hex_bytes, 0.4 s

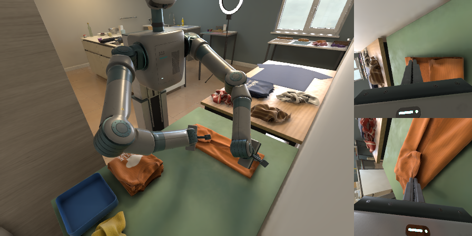R 79 665 733, 17 68 71, -15 73 -66, 3. L 393 670 573, 59 71 40, -47 70 -54, 3. Base. Camera 699, -2 57 82, 100 4 0

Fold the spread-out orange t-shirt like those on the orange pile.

7F881A7FD8047F77F9FFF80380C7F87FB80B805FF4800800800
